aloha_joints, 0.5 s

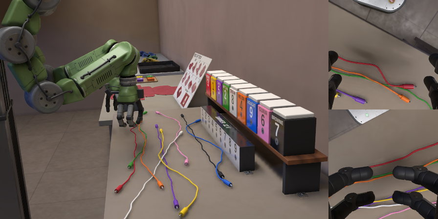R joints -17 -31 42 104 115 153 77, 340 -119 88, 0 -1 -100, 57 82 0, 23, tips 18 -19 131, 18 19 130, -18 19 130, -18 -19 130. L joints -16 -34 45 102 118 150 60, 340 122 88, 0 0 -100, -25 97 0, 124, tips 18 70 147, 18 -70 147, -18 -70 147, -18 70 147. Torso joints 782. Base. Camera 90 -1317 447, 29 93 -24, 95 -31 -5
[-0.287, -0.586, 0.782, 1.788, 2.066, 2.613, 1.040, 0.98, 0.018, 0.070, 0.147, 0.018, -0.070, 0.147, -0.018, -0.070, 0.147, -0.018, 0.070, 0.147, -0.299, -0.547, 0.729, 1.820, 2.014, 2.669, 1.352, 0.18, 0.018, -0.019, 0.131, 0.018, 0.019, 0.130, -0.018, 0.019, 0.130, -0.018, -0.019, 0.130, 0.782, 0.000, 0.000, 0.000]

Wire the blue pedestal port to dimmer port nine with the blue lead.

[-0.288, -0.595, 0.782, 1.799, 2.067, 2.612, 1.042, 0.98, 0.018, 0.070, 0.147, 0.018, -0.070, 0.147, -0.018, -0.070, 0.147, -0.018, 0.070, 0.147, -0.304, -0.554, 0.729, 1.828, 2.012, 2.670, 1.356, 0.18, 0.018, -0.020, 0.130, 0.018, 0.020, 0.130, -0.018, 0.020, 0.130, -0.018, -0.019, 0.130, 0.782, 0.116, -0.063, -0.119]
